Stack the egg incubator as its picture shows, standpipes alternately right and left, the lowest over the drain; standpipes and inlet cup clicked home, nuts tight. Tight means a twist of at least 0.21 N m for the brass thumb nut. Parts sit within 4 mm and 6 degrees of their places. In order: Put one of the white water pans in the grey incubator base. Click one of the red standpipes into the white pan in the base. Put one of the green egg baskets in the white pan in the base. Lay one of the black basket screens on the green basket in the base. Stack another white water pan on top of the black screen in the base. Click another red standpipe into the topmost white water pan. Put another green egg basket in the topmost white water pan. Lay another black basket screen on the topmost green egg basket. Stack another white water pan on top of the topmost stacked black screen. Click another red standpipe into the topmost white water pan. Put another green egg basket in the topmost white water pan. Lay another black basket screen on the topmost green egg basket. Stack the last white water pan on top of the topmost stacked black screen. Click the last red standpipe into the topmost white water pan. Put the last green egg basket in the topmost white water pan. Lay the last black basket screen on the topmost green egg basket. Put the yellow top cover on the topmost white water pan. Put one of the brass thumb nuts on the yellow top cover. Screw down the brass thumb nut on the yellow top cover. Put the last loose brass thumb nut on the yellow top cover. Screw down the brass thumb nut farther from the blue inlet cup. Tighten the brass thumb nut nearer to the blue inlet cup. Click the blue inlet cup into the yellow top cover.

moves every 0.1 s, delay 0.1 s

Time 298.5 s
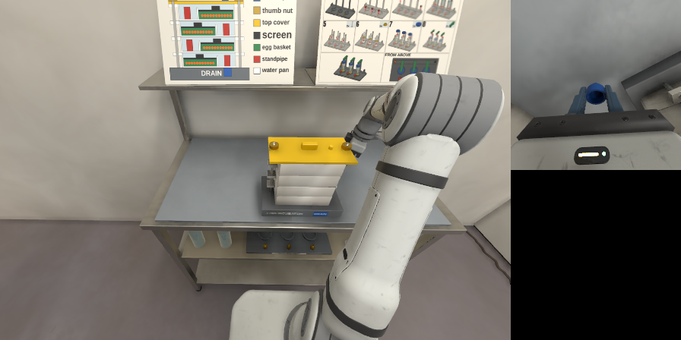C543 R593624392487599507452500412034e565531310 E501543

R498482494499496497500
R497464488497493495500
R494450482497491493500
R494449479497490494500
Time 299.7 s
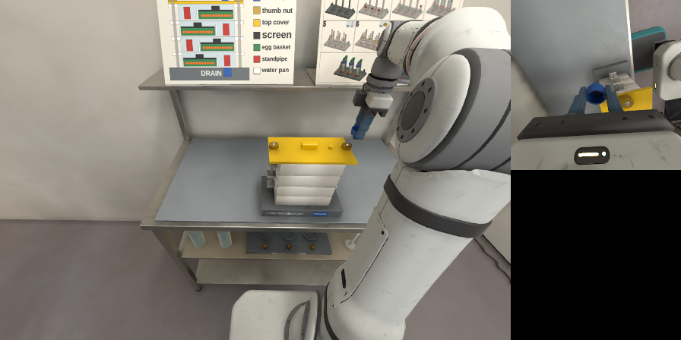C543 R581574372498600501485500401034e550519283 E501543

R455487474501491508500
R457500477501492509500
R470511485500494508500
R484516493499497505500
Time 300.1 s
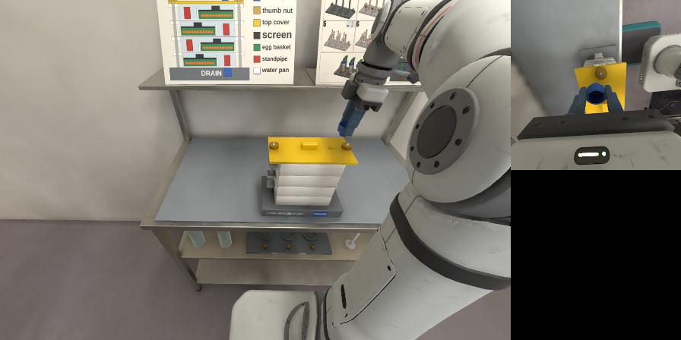C543 R563570362488599501497501400034e546518272 E501543

R495513499500499503500
R498508499500499502500
hold
hold
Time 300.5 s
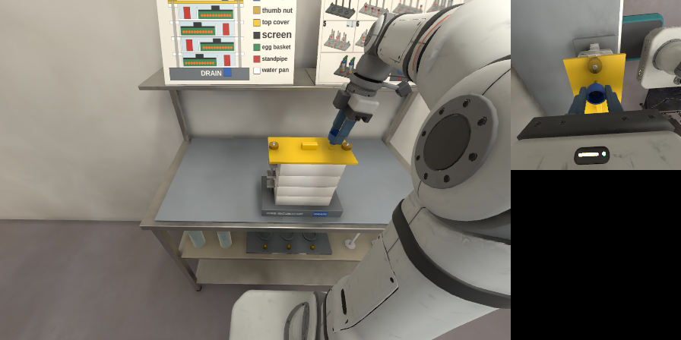C543 R561575361484599500499500400034e546518272 E501543

R500500501
hold
hold
R500500500
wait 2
R500504499
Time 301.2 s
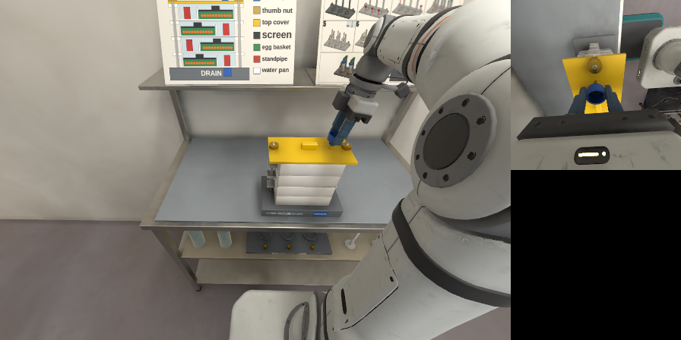C543 R561575361484599500499500400034e546518272 E501543

R500508499
R500510499
R500510499
R500509500
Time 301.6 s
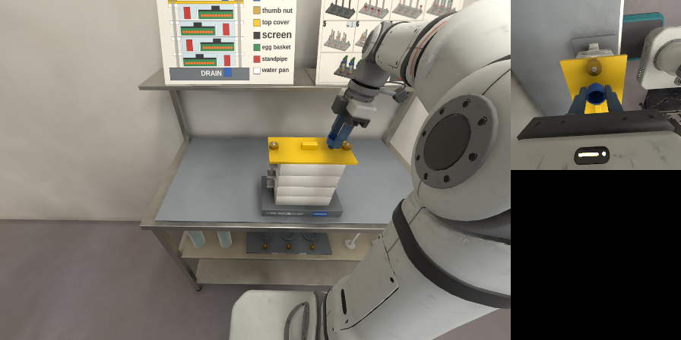C543 R561578361484599500499500400034e546518271 E501543

R500507500
R500505500
hold
R500505500500500500500
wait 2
R501502500
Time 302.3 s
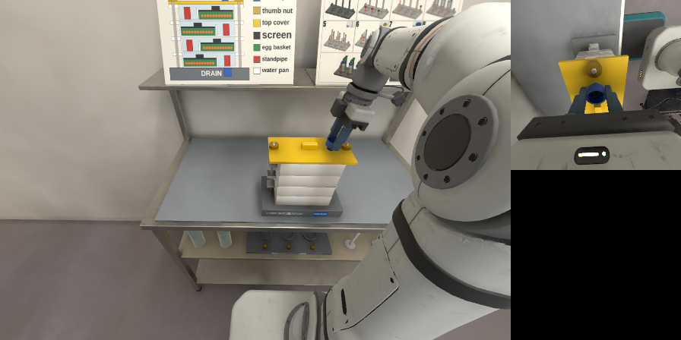C543 R561579361484599501499500400034e546518271 E501543

R501500500
R501499500
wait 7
R501500500
hold
hold
R501500500500500500514
R501500500500500500510
hold
hold
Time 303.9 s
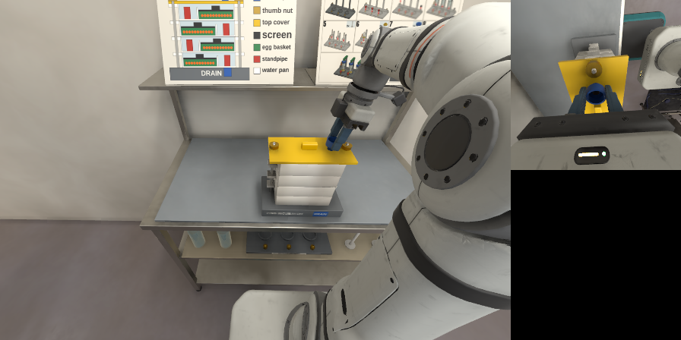C543 R561579361484599501499500400038e546518271 E501543

hold
hold
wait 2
R500487499
R500474498500499500507
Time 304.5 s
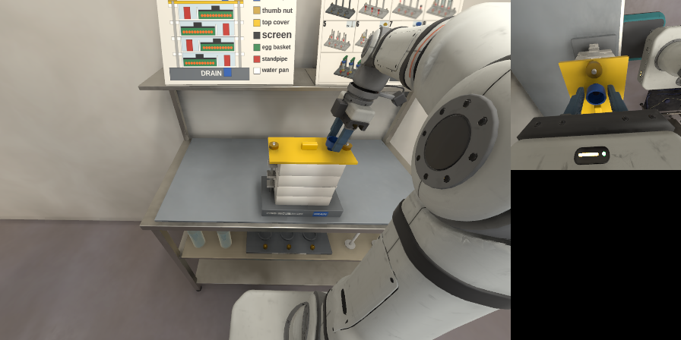C543 R561578360483599500499500400044e546518271 E501543

R502469490500495500500
R505474482500490500517
R508478473500485500500
R510480467500482500515
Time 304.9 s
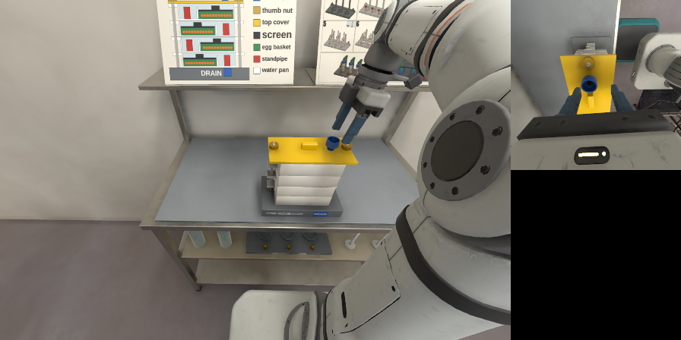C543 R563567354484599499512500401061e545517267 E501543

R511481464500481500500
R511480464500481500512
R510480465500480500500
R511481465500480500511
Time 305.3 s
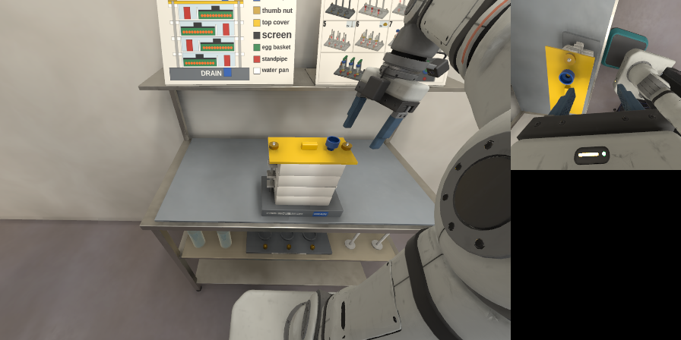C543 R567559339485599495538501407081e542517258 E501543

R511482466500481500500
R509483469500483500500
R506489481499489499500
hold
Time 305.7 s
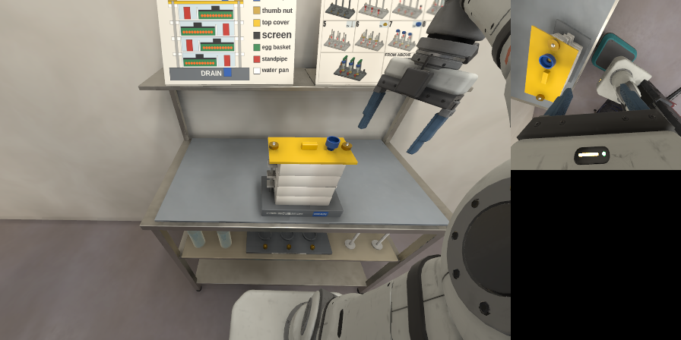C543 R570552328486599492558501418090e539518253 E501543

R500500500
hold
hold
hold
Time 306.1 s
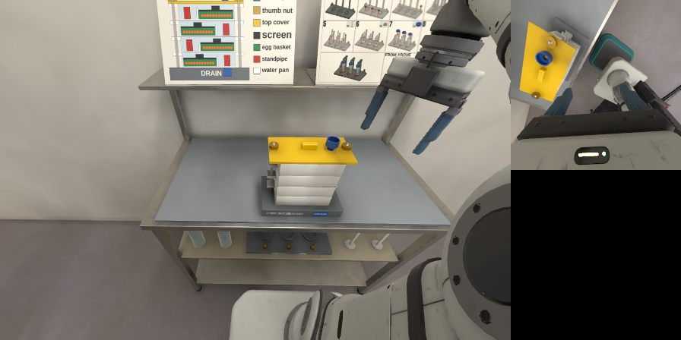C543 R570552327487599491558500419090e539518253 E501543

hold
hold
hold
hold
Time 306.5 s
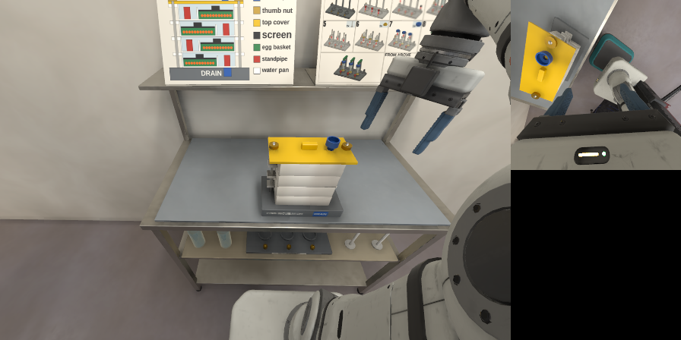C543 R570552327487599491558500419090e539518253 E501543

hold
hold
hold
hold
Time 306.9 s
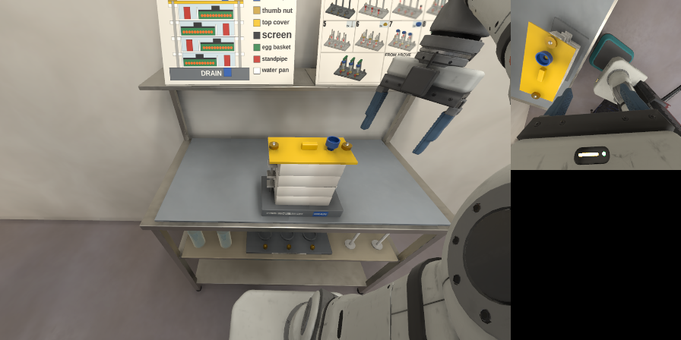C543 R570552327487599491558500419090e539518253 E501543

done
